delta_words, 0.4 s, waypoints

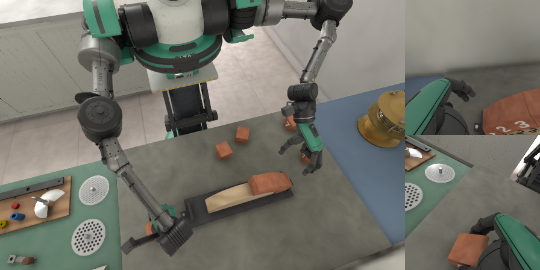R -157 702 59, -21 93 -30, -35 21 91, 44, tips 15 16 124, 23 75 125, 6 76 126, -10 42 56, -22 41 52. L 295 597 251, -26 92 -30, -65 6 76, 78, tips 15 0 125, 24 -93 126, 6 -93 126, -10 -40 66, -21 -39 60. Base. Camera 759, -1 86 51, 100 1 0

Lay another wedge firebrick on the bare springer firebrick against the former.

R right 9 up 12 away 4 cw 16 tipright 8 close 15t503537488i499481495m500480494r499502499l500501499 L right 79 down 32 away 53 ccw 18 tipright 1 open 1t500500500i500500500m500500500l500500500 B500500500
